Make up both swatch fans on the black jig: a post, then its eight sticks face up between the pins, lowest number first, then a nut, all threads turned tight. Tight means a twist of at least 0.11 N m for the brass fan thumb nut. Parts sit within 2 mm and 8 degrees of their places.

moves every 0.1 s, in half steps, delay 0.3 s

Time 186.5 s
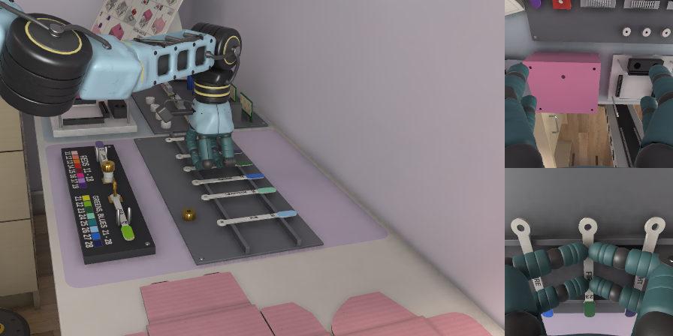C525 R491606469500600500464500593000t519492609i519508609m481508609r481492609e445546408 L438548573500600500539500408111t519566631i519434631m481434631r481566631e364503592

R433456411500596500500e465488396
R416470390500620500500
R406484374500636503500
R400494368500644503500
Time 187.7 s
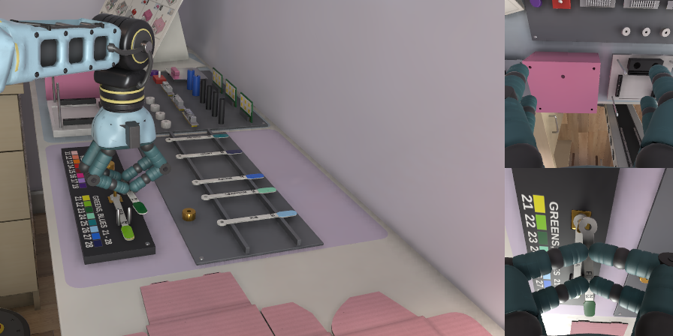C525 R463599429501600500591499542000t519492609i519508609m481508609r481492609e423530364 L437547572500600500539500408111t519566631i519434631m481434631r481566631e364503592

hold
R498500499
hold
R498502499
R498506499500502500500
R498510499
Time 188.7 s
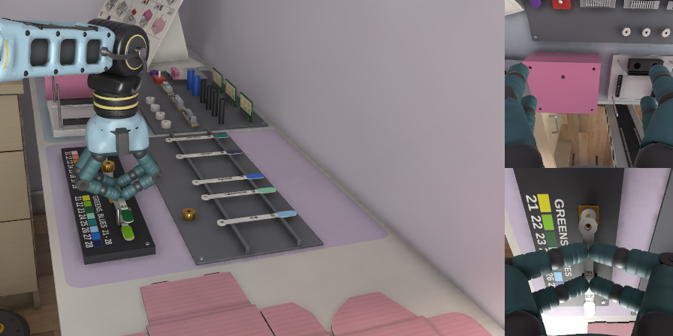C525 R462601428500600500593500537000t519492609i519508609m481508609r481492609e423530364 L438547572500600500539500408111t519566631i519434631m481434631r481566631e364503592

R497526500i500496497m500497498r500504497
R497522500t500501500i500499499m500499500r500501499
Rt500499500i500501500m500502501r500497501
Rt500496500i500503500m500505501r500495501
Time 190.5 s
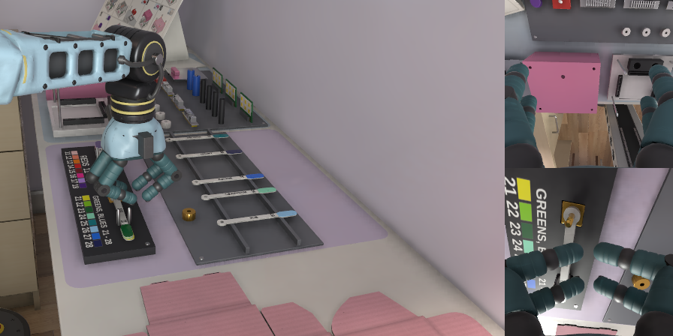C525 R471600432500600500575500566008t519488609i519512609m481512609r481488609e428537371 L438547572500600500539500408111t519566631i519434631m481434631r481566631e364503592

R611510550500366497500
R593524540500388497500
R563532527500422497500
R537534514500452497500
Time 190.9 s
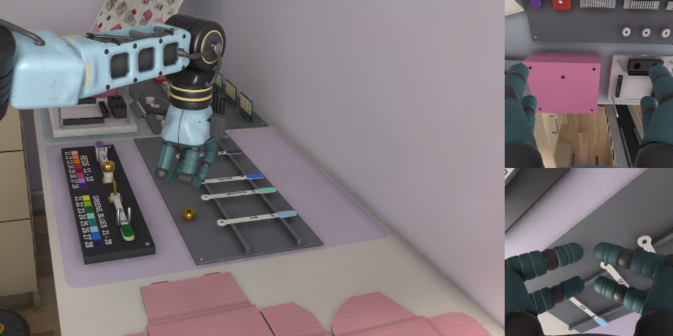C525 R493599441499600500498500600008t519488609i519512609m481512609r481488609e439542386 L438547572500600500539500408111t519566631i519434631m481434631r481566631e364503592

R518526506
hold
hold
hold
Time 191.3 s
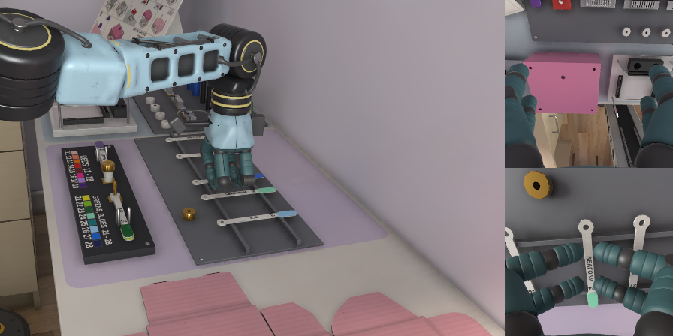C525 R501603445499600500465500594008t519488609i519512609m481512609r481488609e443543395 L438548573500600500539500408111t519566631i519434631m481434631r481566631e364503592

hold
hold
R497504500
R497510500
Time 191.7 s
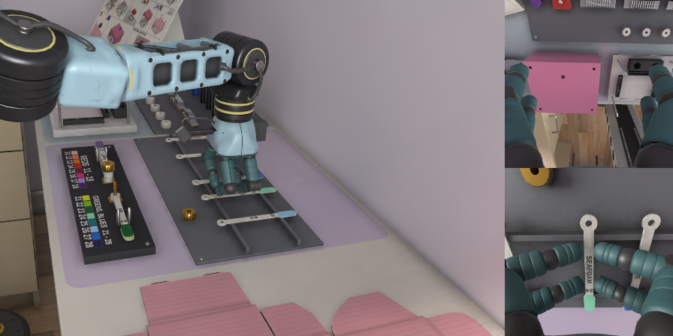C525 R501605445500600500463500593008t519488609i519512609m481512609r481488609e443543395 L438547573500600500539500408111t519566631i519434631m481434631r481566631e364503592

R497512500
R498512499t500505500i500495500m500495500r500505500
hold
Rt500505500i500495500m500495500
Rt500504500i500495500m500495500r500505500
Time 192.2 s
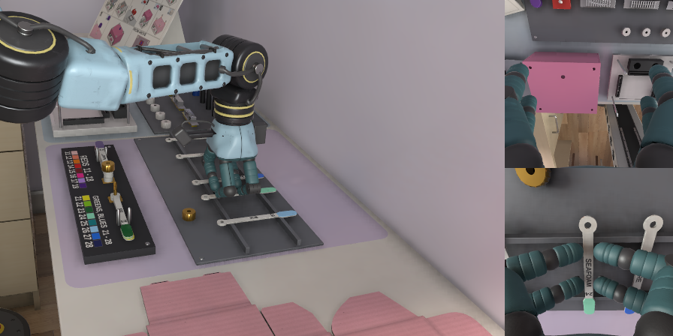C525 R501606445500600500463500593006t519489609i519511609m481511609r481489609e443544396 L438547573500600500539500408111t519566631i519434631m481434631r481566631e364503592

Rt500501499i500499499m500499499r500501499
Rt500502498i500496497m500497497r500503497
Rt500503497i500495496m500496496r500504496
hold
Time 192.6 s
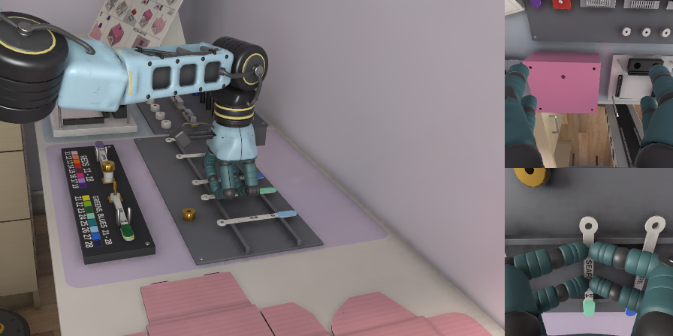C525 R501606445500600500463500593000t519492609i519508610m481508610r481492609e443544396 L437547573500600500539500408111t519566631i519434631m481434631r481566631e364503592

R496500499500502500500
R487488494500512500500
R475474490500526500500
R452458480500552500500
R428448471500576500500
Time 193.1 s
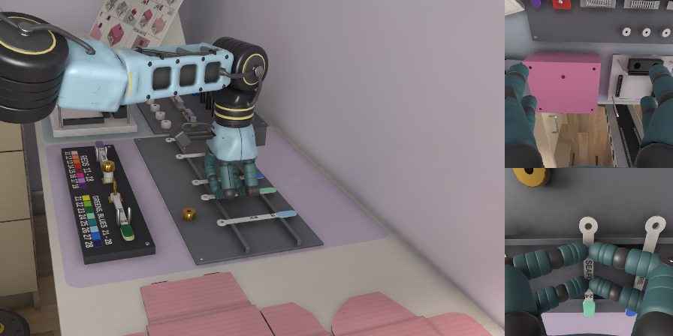C525 R501606445500600500464500593000t519492609i519508609m481508609r481492609e443544395 L438548573500600500539500408111t519566631i519434631m481434631r481566631e364503592

R406456461500602500500
R391470454500622500500
R382484450500634500500e439470409
R379492450502638501500e439458413
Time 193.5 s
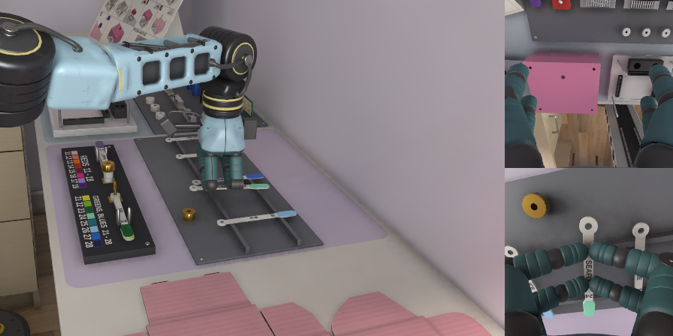C525 R492600441501600500498500600000t519492609i519508609m481508609r481492609e438542386 L438547573500600500539500408111t519566631i519434631m481434631r481566631e364503592

R382498453502632501500e441446420
R391500457502620501500
R412504466500596503500
R436506475500570503500
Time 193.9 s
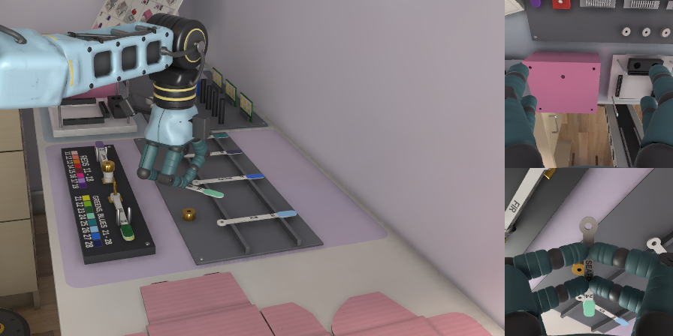C525 R477598434501600500558499582000t519492609i519508609m481508609r481492609e429537371 L438547572499600500539500408111t519566631i519434631m481434631r481566631e364503592

R461504485500544503500
R479502491
hold
hold
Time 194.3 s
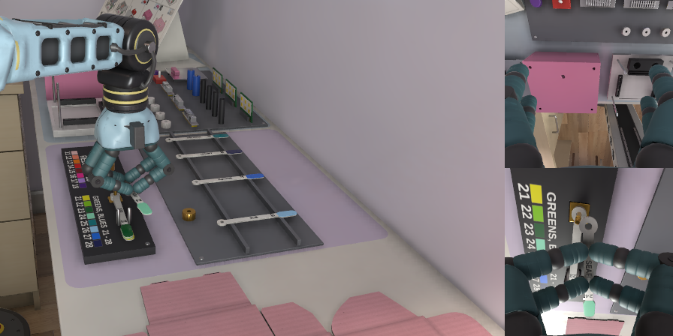C525 R463599428501600500591499541000t519492609i519508609m481508609r481492609e423530364 L438547572500600500539500408111t519566631i519434631m481434631r481566631e364503592

hold
hold
R500502500
hold
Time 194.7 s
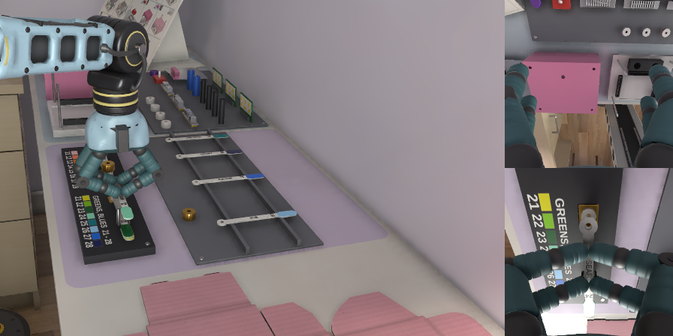C525 R462599428500600500593500537000t519492609i519508609m481508609r481492609e423529364 L438547572500600500539500408111t519566631i519434631m481434631r481566631e364503592

R500504500
R498504499
R498506499
R497510500
R497516500
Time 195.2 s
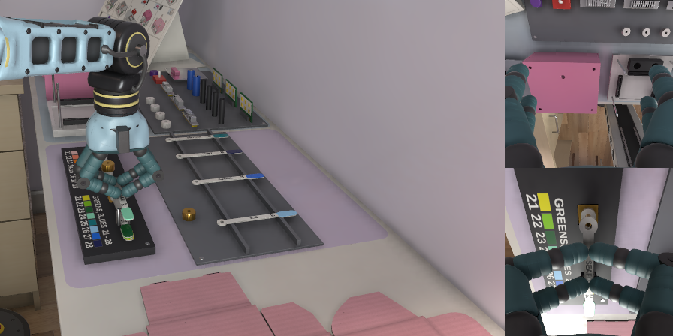C525 R462599428500600500593500537000t519492609i519508609m481508609r481492609e423529364 L438547572500600500539500408111t519566631i519434631m481434631r481566631e364503592

R497522500
R498524499
R498524499t500502498i500497497m500497498r500503498
R498518499t500501499i500499499m500499499r500501499
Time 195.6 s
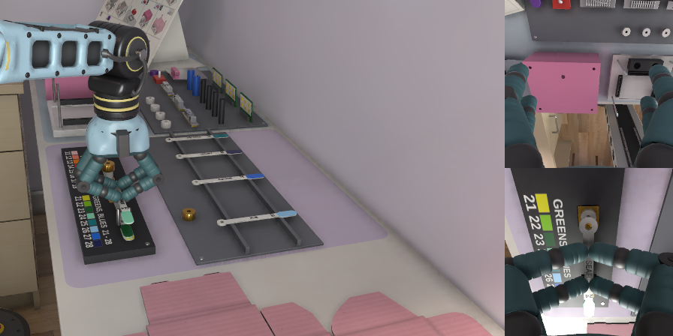C525 R462601428500600500593500537000t519492609i519508609m481508609r481492609e423530364 L438547572500600500539500408111t519566631i519434631m481434631r481566631e364503592

R497512500t500499500i500501500m500501500r500499500
Rt500496500i500503500m500504500r500496500
Ri500504500
hold
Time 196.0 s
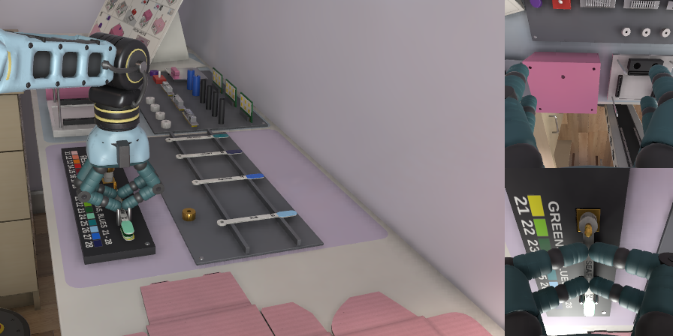C525 R462605428500600500593500537000t519492609i519508609m481508609r481492609e423532365 L438547572500600500539500408111t519566631i519434631m481434631r481566631e364503592

hold
hold
hold
R498484499
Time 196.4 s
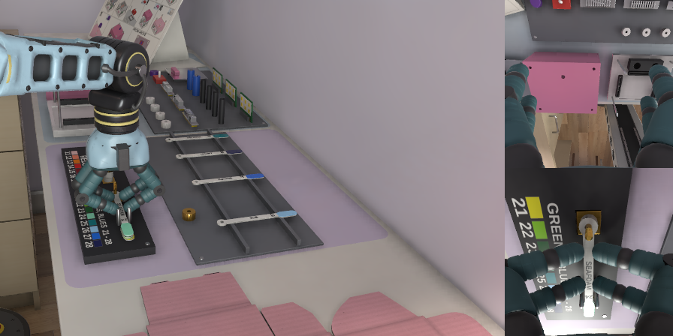C525 R462606428500600500593500537008t519488609i519512609m481512609r481488609e423532365 L438547572500600500539500408111t519566631i519434631m481434631r481566631e364503592

R499470502500498500500
R503456510500492500500
R504454524500484500500
R514466557500464500500
R522480591500444500500
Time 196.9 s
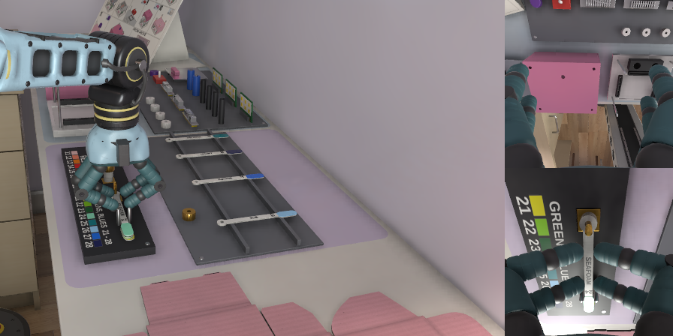C525 R462601429500600500592500539008t519488609i519512609m481512609r481488609e423531364 L438547572500600500539500408111t519566631i519434631m481434631r481566631e364503592

R532492630500418500500
R539496661500400500500
R544496683500384500500
R546496697501376498500
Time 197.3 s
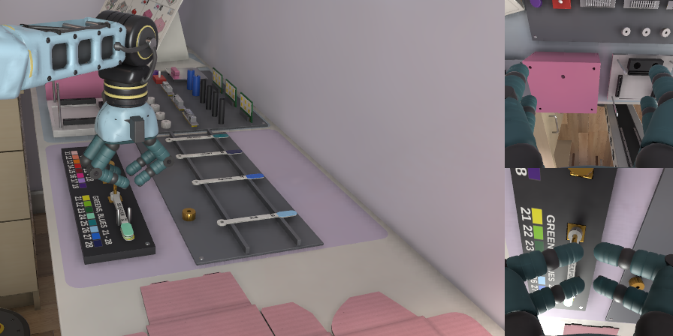C525 R466598443500600500575500566008t519488609i519512609m481512609r481488609e429539373 L438547572500600500539500408111t519566631i519434631m481434631r481566631e364503592

R546496700501374498500
R543498694500378497500
R540510675501388496500
R535524650501404496500
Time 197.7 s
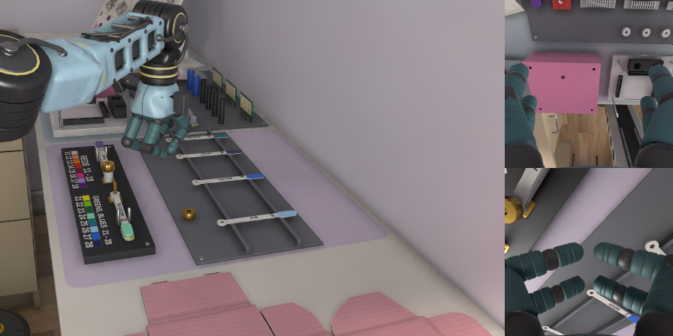C525 R472598469499600500528501596008t519488609i519512609m481512609r481488609e442549399 L438548573500600500539500408111t519566631i519434631m481434631r481566631e364503592

R526534609502428497500
R517534575502452497500
R510526539502472497500
hold
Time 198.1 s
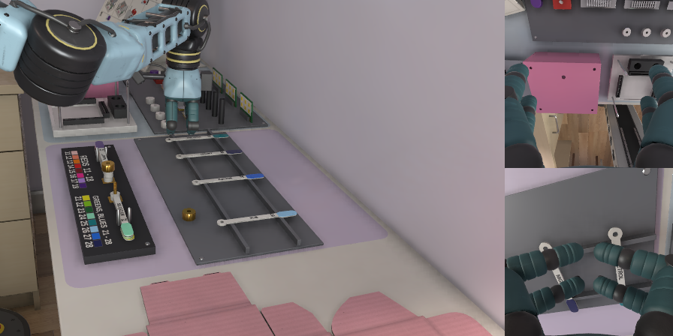C525 R478601494499600499474501596008t519488609i519512609m481512609r481488609e446547425 L438548573500600500539500408111t519566631i519434631m481434631r481566631e364503592

hold
hold
R498500499
hold
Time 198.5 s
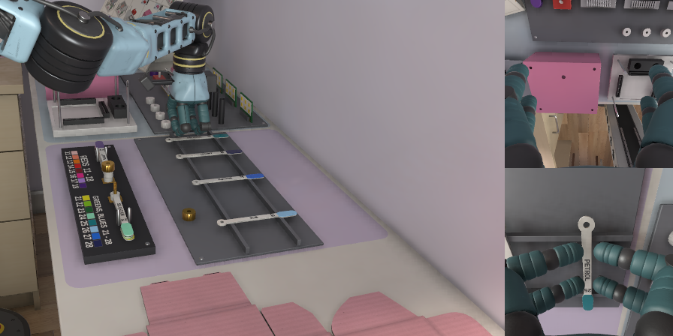C525 R479604500500600500462500593008t519488609i519512609m481512609r481488609e446547431 L437548573500600500539500408111t519566631i519434631m481434631r481566631e364503592

R498500499
R500506497
R501512496500502500500
R501514496
R500512497t500505500i500495500m500495500r500505500
hold
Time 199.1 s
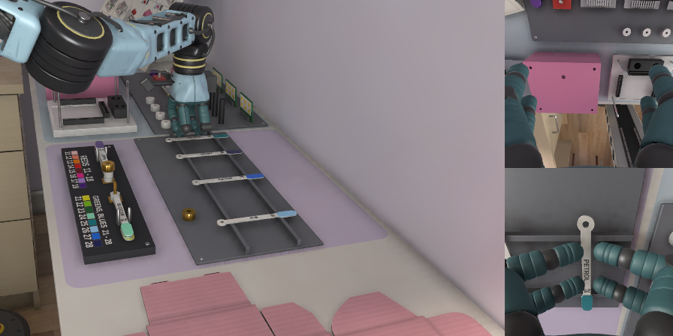C525 R479605500500600500462500593008t519488609i519512609m481512609r481488609e445547431 L437548573500600500539500408111t519566631i519434631m481434631r481566631e364503592

Rt500505500i500495500m500495500r500505500
Rt500499500i500500501
Rt500501499i500498498m500498498r500502498
Rt500502498i500496497m500496497r500504497
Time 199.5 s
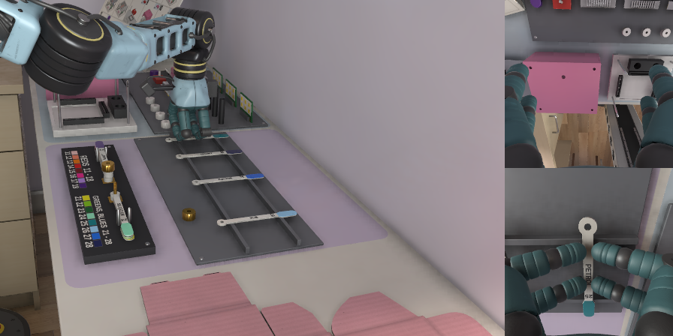C525 R480607499500600500463500593000t519492609i519508609m481508609r481492609e445547431 L437547573500600500539500408111t519566631i519434631m481434631r481566631e364503592

Rt500503498i500496497
Rm500496497r500504497
R498500496
R496488489500506500500
R491474475500514500500
R485458445502532501500e509496441
R477448413502552501500e505498407
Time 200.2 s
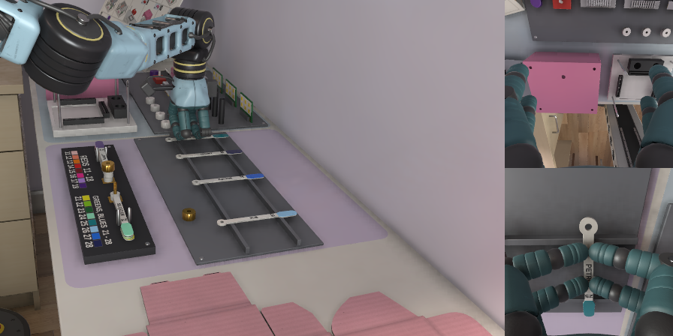C525 R479607499500600500463500593000t519492609i519508609m481508609r481492609e445547430 L437548573500600500539500408111t519566631i519434631m481434631r481566631e364503592

R468456376500576500500e494504373
R461468347500596500500
R454484323499610502500
R449492309499620502500
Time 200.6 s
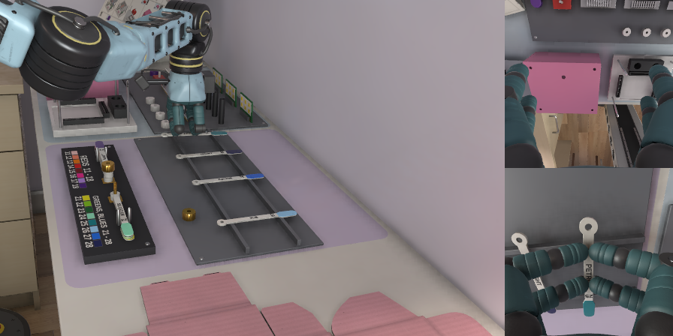C525 R477601491500600501481499598000t519492609i519508609m481508609r481492609e446547417 L437548573500600500539500408111t519566631i519434631m481434631r481566631e364503592

R446496304499622502500
R446498307499622502500
R449500322499612502500
R456500343499600502500
